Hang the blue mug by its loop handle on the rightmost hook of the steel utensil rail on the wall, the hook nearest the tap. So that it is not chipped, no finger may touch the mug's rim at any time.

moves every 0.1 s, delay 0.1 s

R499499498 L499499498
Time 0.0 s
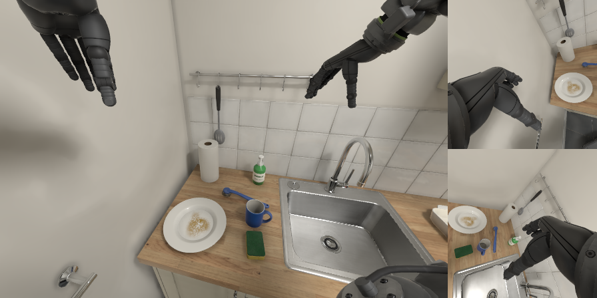C530 R563525352500600500447500585080t513490603i518589604m503590605r489590602l476588586e603509270 L464512312500600500553500415081t513510603i518411604m503410605r489410602l476412586e442487226

Rt500499500i500502500
Rt500493497i500508496m500505498r500502499
R500499498t499487493i500512493m500512493r500508496l500504497
Rt500483489i500517489m500514491r500512493l499510493 L500500498
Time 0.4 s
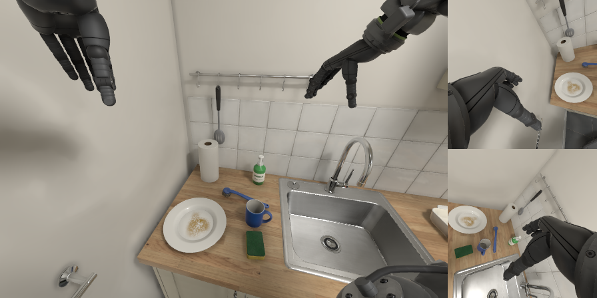C530 R563525352500600500447500585080t512487602i518590604m503591605r489590602l476588586e603509270 L464512312500600500553500415081t513510603i518411604m503410605r489410602l476412586e442487226

Rt499486489i500516487m500513490r500517488l498515486
Rm500510492l498513488
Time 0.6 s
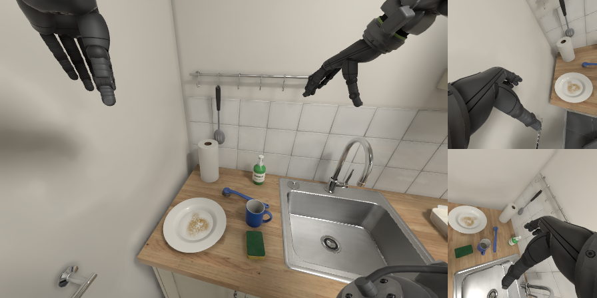C530 R563525352500600500447500585080t512477597i518599600m503600599r489597598l476591584e603509270 L464512312500600500553500415081t513510603i518411604m503410605r489410602l476412586e442487226

Ri500505494r500508493
hold
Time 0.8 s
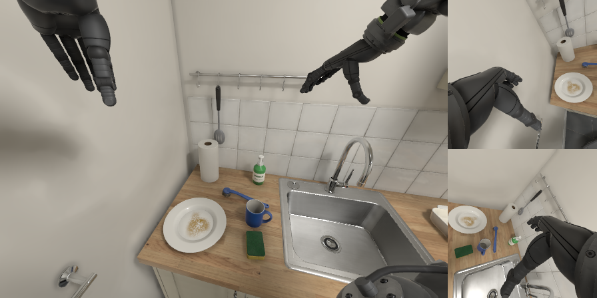C530 R563525352500600500447500585080t512470591i518608592m503607593r489608591l475600575e603509270 L464512312500600500553500415081t513510603i518411604m503410605r489410602l476412586e442487226

Rt501499499l499503496
R498501499m500501499
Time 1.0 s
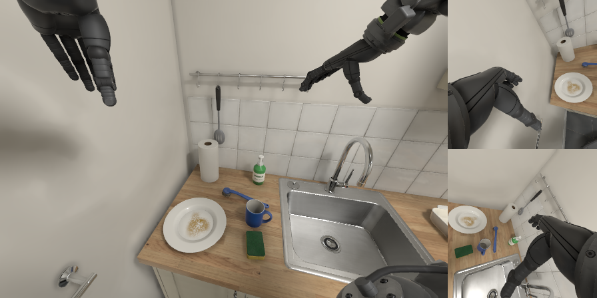C530 R563525352500600500447500585080t511469589i518610590m503610591r489610588l474604572e603509270 L464512312500600500553500415081t513510603i518411604m503410605r489410602l476412586e442487226

R495507505499501500500
R489520514497502500500e502505519
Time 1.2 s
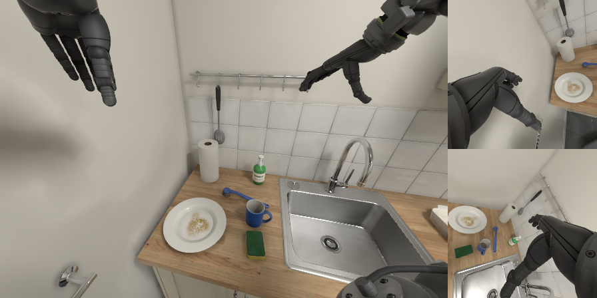C530 R563525352500600500447500585080t512469589i518610590m503611591r489611588l474604571e603509270 L464512312500600500553500415081t513510603i518411604m503410605r489410602l476412586e442487226

R481536526495504501500e503511534
R472555537493505501500e504520548
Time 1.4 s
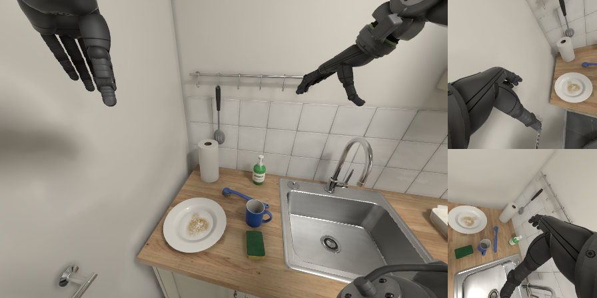C530 R562528355500600498448502585080t512468589i518610590m503611591r489611588l474605571e603510272 L464512312500600500553500415081t513510603i518411604m503410605r489410602l476412586e442487226

R463574545492507503500l500501499e504530560
R455593548492509506500e504543568
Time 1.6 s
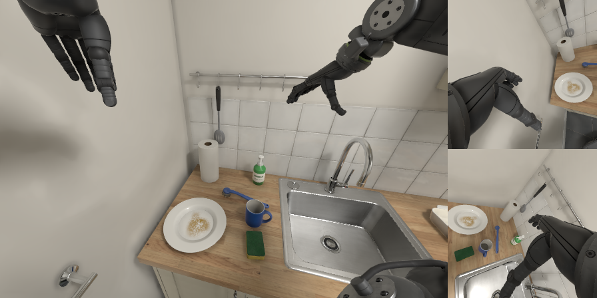C530 R557536361499600494450505587080t512468589i518610590m503611591r489611588l474605570e603512279 L464512312500600500553500415081t513510603i518411604m503410605r489410602l476412586e442487226

R448608547493511509500e504558570
R444619541495514514500e505575567
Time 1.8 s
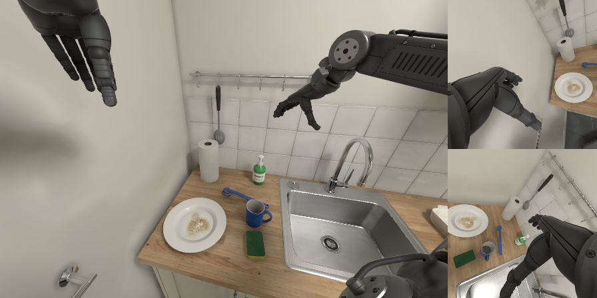C530 R550551368497599489454509589080t512468589i518610590m503611590r489611588l474605570e604517288 L464513312500600500553500415081t513510603i518411604m503410605r489410602l476412586e442487226

R444624532498516519500e506593558
R448623521500520526500e509604540
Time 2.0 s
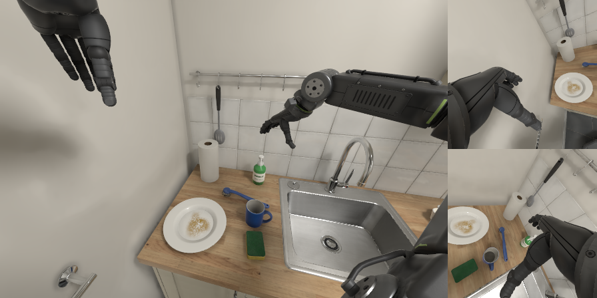C530 R542569375490598486460509591080t512468589i518610590m503611590r489611588l474605570e604526299 L464512312500600500553500415081t513510603i518411604m503410605r489410602l476412586e442487226

R458616510501524531500e512614520
R472605500502527536500e514615495
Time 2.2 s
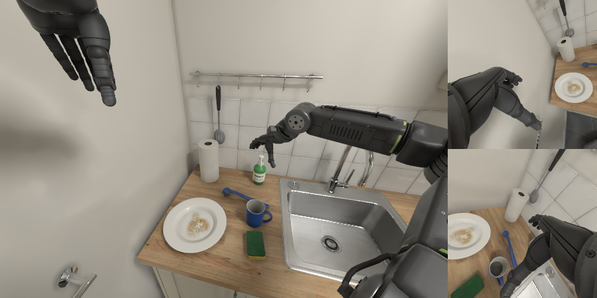C530 R533588378476596487469505595080t512468589i518610590m503611590r489611588l474605569e605540307 L464512312500600500553500415081t513510603i518411604m503410605r489410602l476412586e443487225

R488591490503530538500e515613471
R509579482503533538500e517601448
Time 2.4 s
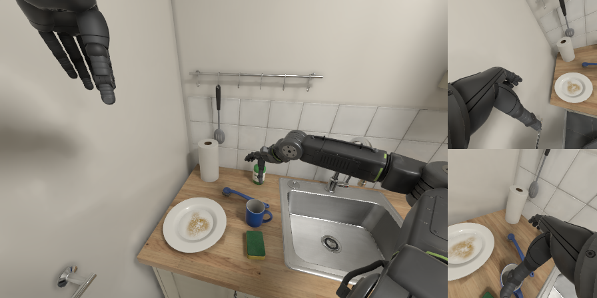C530 R527603379458590491481501598080t512468589i518610590m503611590r489611588l474605569e606557309 L464512312500600500553500415081t513510603i518411604m503410605r489410602l476412586e443487225

R532565475504535535500e519586427
R547550470504533530500e517565417
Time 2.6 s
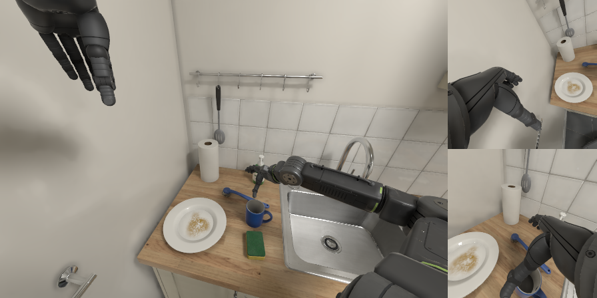C530 R528616377440580501499498600080t512468589i518610590m503611590r489611588l474605569e609574304 L464512312500600500553500415081t513510603i518411604m503410605r489410602l476412586e443487225

R555537466505530525500e514544415
R556527465505526519500e510528419
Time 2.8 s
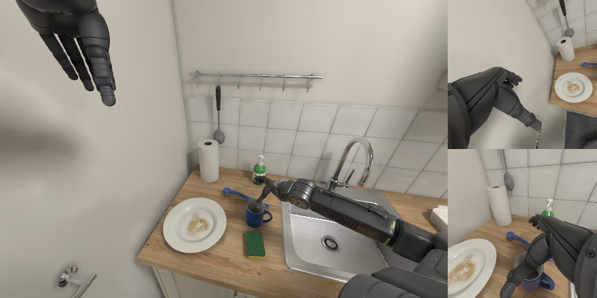C530 R535623373429569514517497599080t512468589i518610590m503611590r489611588l474605569e612586292 L464512312500600500553500415081t513510603i518411604m503410605r489410602l476412586e442487225

R552518466505521514500e507515428
R544511470504516509500e504507441
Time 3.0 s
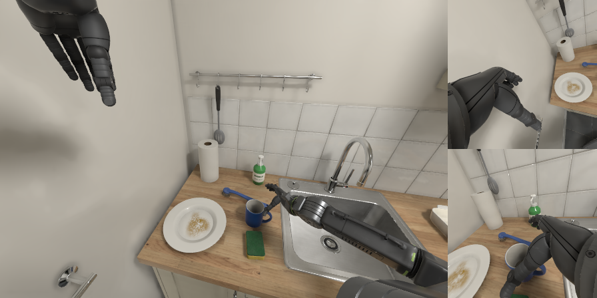C530 R543627369425561526531497595080t512468589i518610590m503611590r489611588l474605569e614592279 L464512312500600500553500415081t513510603i518411604m503410605r489410602l476412586e442487226

R533506477503511506500e502502456
R521503485e501500473
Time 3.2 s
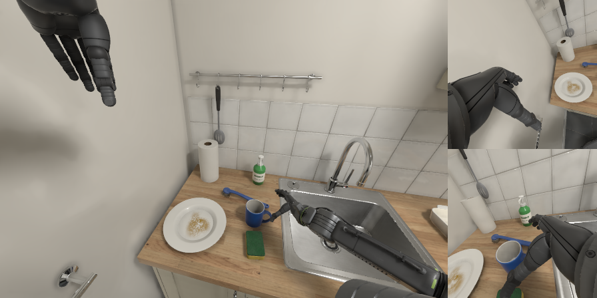C530 R550629365425557534539496592080t512468589i518610590m503611590r489611588l474605569e615593269 L464512312500600500553500415081t513510603i518411604m503410605r489410602l476412586e442487226

Re500500487
hold
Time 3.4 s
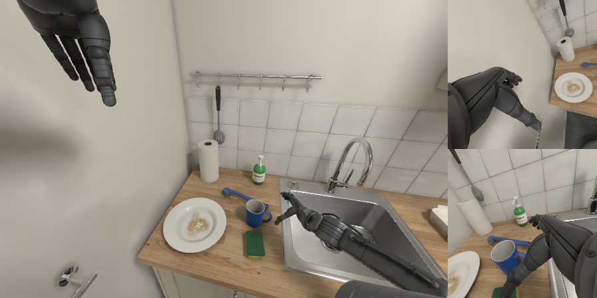C530 R553629363425555537542496591080t512468589i518610590m503611590r489611588l474605569e615593263 L464512312500600500553500415081t513510603i518411604m503410605r489410602l476412586e442487226

hold
hold
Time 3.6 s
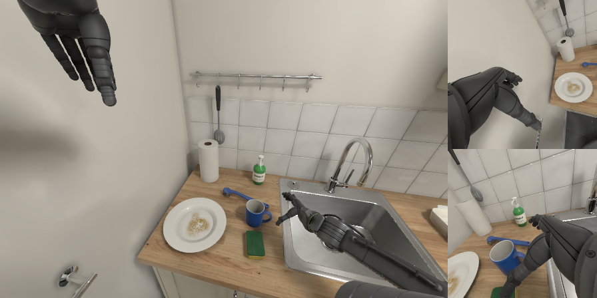C530 R554629362425555537542496591080t512468589i518610590m503611590r489611588l474605569e615593262 L464512312500600500553500415081t513510603i518411604m503410605r489410602l476412586e442487226

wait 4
R499498497
hold
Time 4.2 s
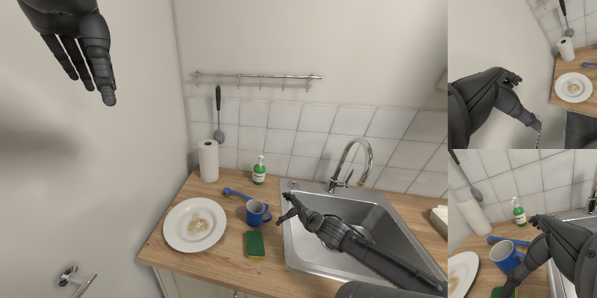C530 R554629362425555537542496591080t512468589i518610590m503611590r489611588l474605569e615593262 L464512312500600500553500415081t513510603i518411604m503410605r489410602l476412586e442487226

hold
hold
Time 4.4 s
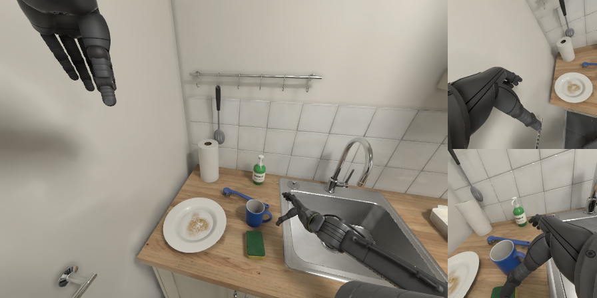C530 R554629362425555537542496591080t512468589i518610590m503611590r489611588l474605569e615593261 L464512312500600500553500415081t513510603i518411604m503410605r489410602l476412586e442487226

hold
R497510500
R494521502500498499500
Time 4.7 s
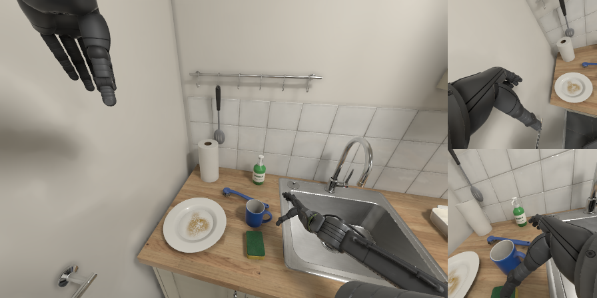C530 R554629362425555537542496591080t512468589i518610590m503611590r489611588l474605569e615593261 L464512312500600500553500415081t513510603i518411604m503410605r489410602l476412586e442487226

R490535505499493496500
R486543506498487493500
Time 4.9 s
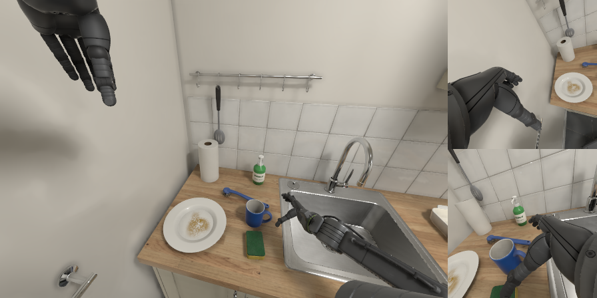C530 R553631362425555537542496591080t512468589i518610590m503611590r489611588l474605569e614595262 L464512312500600500553500415081t513510603i518411604m503410605r489410602l476412586e442487226

R485546505497482490500
R486543503496480489500
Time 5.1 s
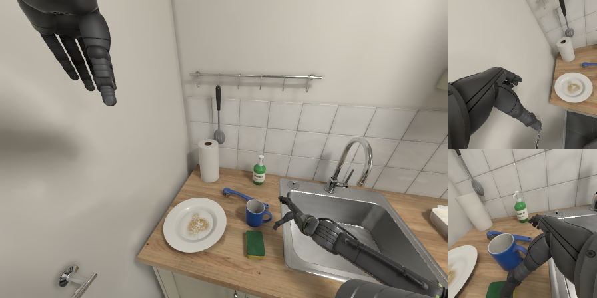C530 R551638363425557533537496593080t512468589i518610590m503611590r489611588l474605569e614596266 L464512312500600500553500415081t513510603i518411604m503410605r489410602l476412586e443487226

R487537499496483490500
R488531495497488493500
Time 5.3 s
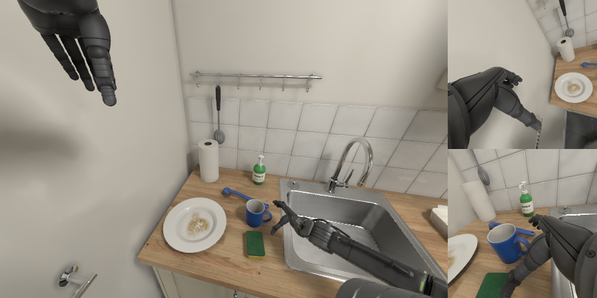C530 R549645364425562524527496596080t512468589i518610590m503611590r489611588l474605569e614594272 L464512312500600500553500415081t513510603i518411604m503410605r489410602l476412586e443487226

R488522489499495495500
R487513483500500497500
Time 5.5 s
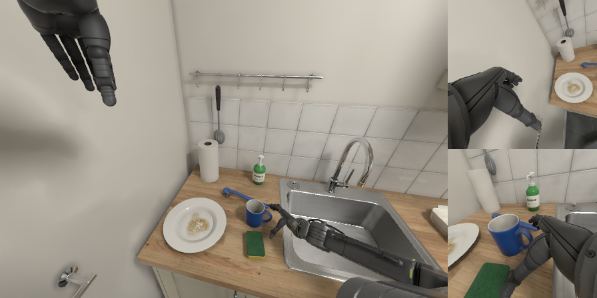C530 R547651363426566516519497598080t512468589i518610590m503611590r489611588l474605569e614592277 L464512312500600500553500415081t513510603i518411604m503410605r489410602l476412586e442487226

R485507479501506497500e491525475
R482504477501510497500e486533467
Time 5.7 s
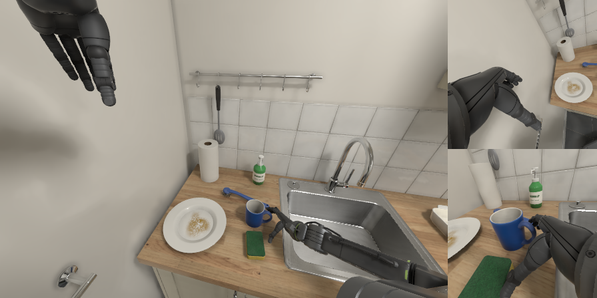C530 R545654361427567515518497598080t512468589i518610590m503611590r489611588l474605569e613594276 L464512312500600500553500415081t513510603i518411604m503410605r489410602l476412586e442487225

R477502478501513497500e477542461
R472501480502515497500e467550459
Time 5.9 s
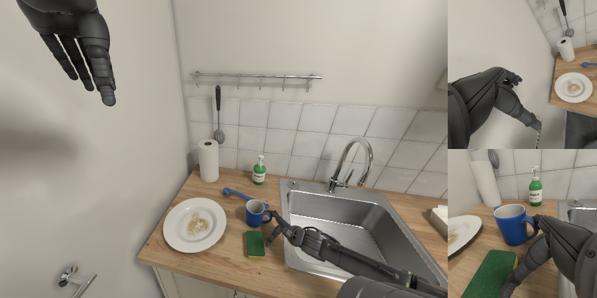C530 R543655358429568519522496598080t512468589i518610590m503611590r489611588l474605569e611599272 L464512312500600500553500415081t513510603i518411604m503410605r489410602l476412586e442487226

R466500482502517496500e457553462
R463500485502517496500e449553467
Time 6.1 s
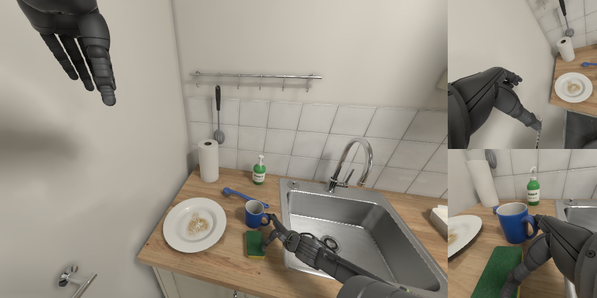C530 R539655355432569524529495596080t512468589i518610590m503611590r489611588l474605569e607606266 L464512312500600500553500415081t513510603i518411604m503410605r489410602l476412586e442487226

R461500489501517496500e443550473
R459500492501517497500e438546479
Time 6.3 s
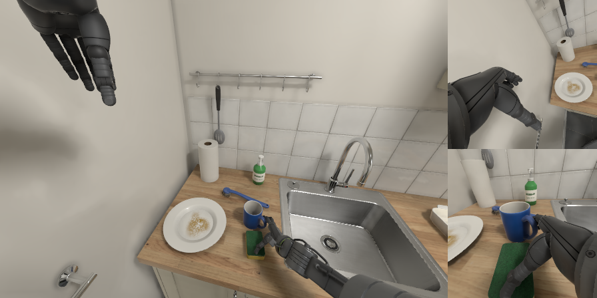C530 R534655353436570531538493592080t512468589i517610590m503611590r489611588l474605569e600614260 L464512312500600500553500415081t513510603i518411604m503410605r489410602l476412586e442487226

R458500495501517497500i501499500
R458500497501516496500
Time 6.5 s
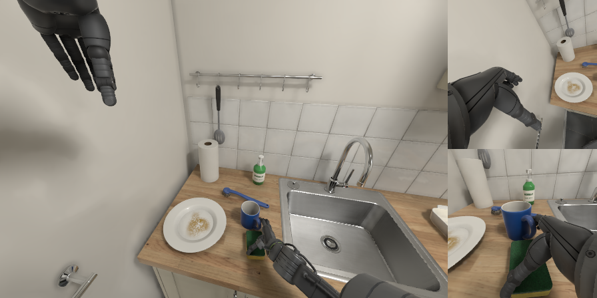C530 R529656352441571537546492589080t512468589i517611589m503611590r489611588l474605569e591622256 L464512312500600500553500415081t513510603i518411604m503410605r489410602l476412586e443487226

R458500500500516496500e438530500
R459500503500516496500i501499501e444524510
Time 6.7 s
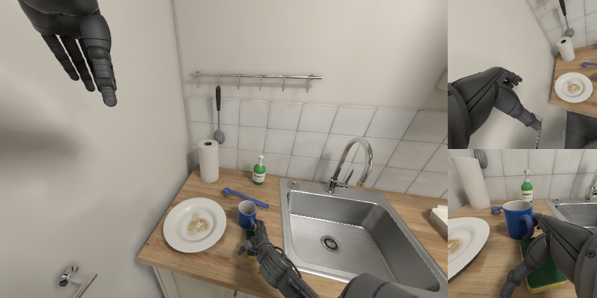C530 R523656352446572543554490584080t512468589i517610589m503611590r489611588l474605569e581628254 L464512312500600500553500415081t513510603i518411604m503410605r489410602l476412586e443487226

R460500507500516496500i502499501e450519520
R462500510500516496500e453515526
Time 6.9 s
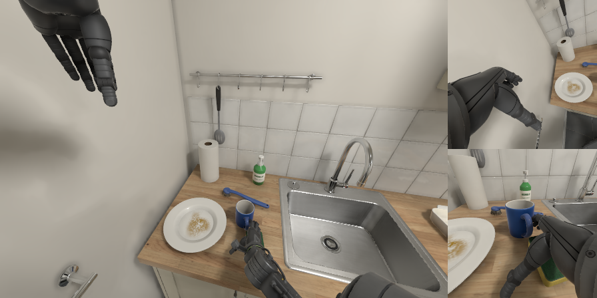C530 R517656352451573547560489579080t512468589i517610589m503611590r489611588l474605569e572632254 L464512312500600500553500415081t513510603i518411604m503410605r489410602l476412586e443487226

R467499511500514497500i501500500e457511525
R474499511500512497500
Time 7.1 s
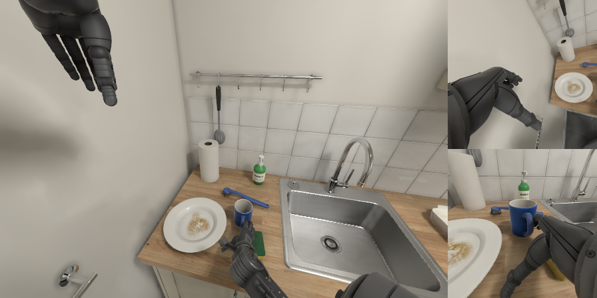C530 R511656354457574551567488573080t512468589i518609590m503611590r489611588l474605569e565635258 L464512312500600500553500415081t513510603i518411604m503410605r489410602l476412586e443487226

R483498507i500501500
R491499504
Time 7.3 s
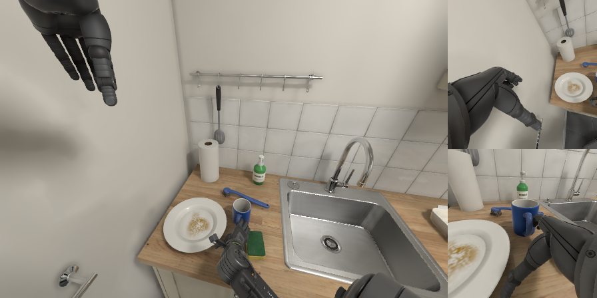C530 R507656356462575554572487568080t512468589i518609590m503611590r489611588l474605569e558636261 L465512312500600500553500415081t513510603i518411604m503410605r489410602l476412586e443487226

hold
hold
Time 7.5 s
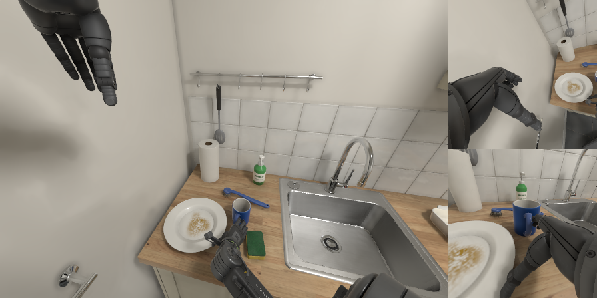C530 R505656357465575556574486566080t512468589i518610590m503611590r489611588l474605569e555637262 L465512312500600500553500415081t513510603i518411604m503410605r489410602l476412586e443487226

R500499499
hold
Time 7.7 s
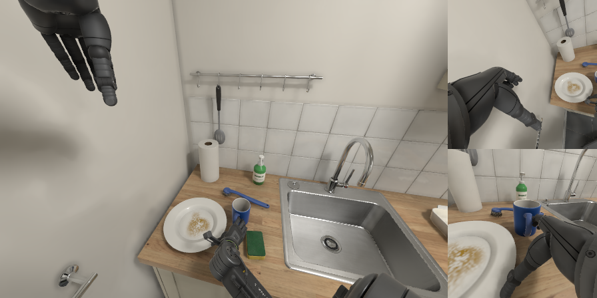C530 R505656357465575556574486566080t512468589i518610590m503611590r489611588l474605569e555637263 L465512312500600500553500415081t513510603i518411604m503410605r489410602l476412586e443487226

hold
hold
R501500499i500501499
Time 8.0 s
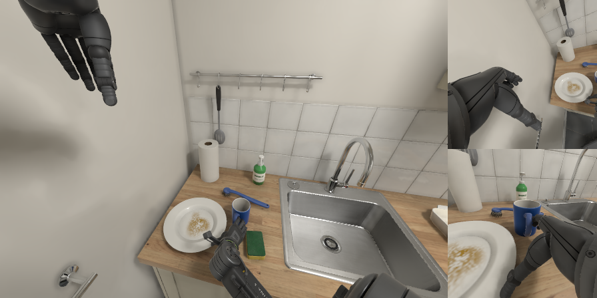C530 R505656357465575556574486566080t512468589i518610590m503611590r489611588l474605569e555637263 L465512312500600500553500415081t513510603i518411604m503410605r489410602l476412586e443487226

hold
R501500500
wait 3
R508497497500498502500t500503502i500497502m500497502r500498502l501498503
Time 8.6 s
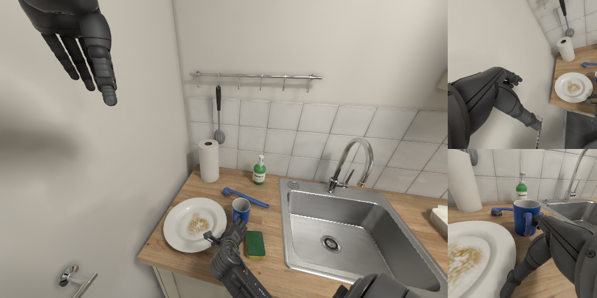C530 R505656357465575556574486566080t512468589i518610590m503611590r489611588l474605569e555637263 L465512312500600500553500415081t513510603i518411604m503410605r489410602l476412586e443487226

R516495494500495504500t500505504i500495504m500495504r500495504l502496505e530495499
R529493491501490506500m500495504r500495504l501496505e553489495
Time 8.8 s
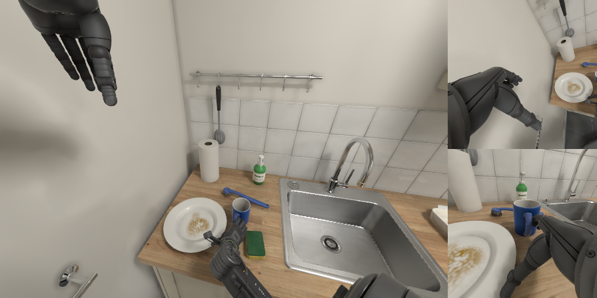C530 R505656357465575555574486566080t512469589i518610590m503610591r489610588l474605570e555637263 L465512312500600500553500415081t513510603i518411604m503410605r489410602l476412586e443487226

R539491490501485509500i500496504m500496504r500495504l501496505
R544491491501482511500t500501502i500496504m500496504r500496504
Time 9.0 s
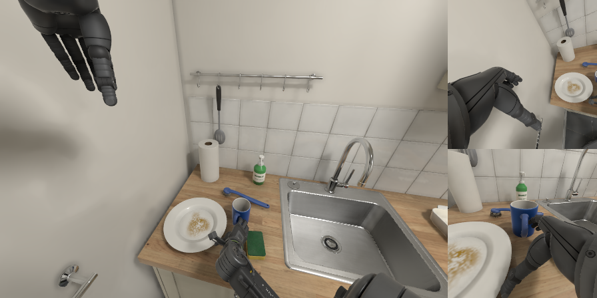C530 R509655356461574554572488569080t512472592i518606593m503607594r489607591l475602574e562636262 L465512312500600500553500415081t513510603i518411604m503410605r489410602l476412586e443487226

R545491495501480512500t500501501i500496503m500496503r500497503l501498502
R542491500502479512500t500502502
